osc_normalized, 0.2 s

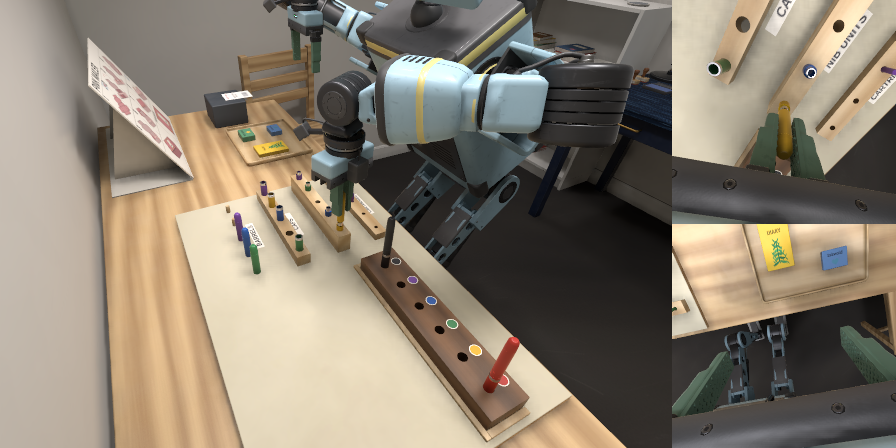R 340 -208 245, 0 0 -100, 0 -100 0, 110. L 473 241 110, 0 0 -100, -95 -32 0, 13. Base. Camera 759 741 534, -38 -68 -63, -88 47 2

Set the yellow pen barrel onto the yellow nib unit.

[0.000, 0.000, 0.000, 0.000, 0.000, 0.000, -1.00, 0.000, 0.000, -0.017, 0.000, 0.000, 0.000, 0.99, 0.000, 0.000, 0.000]
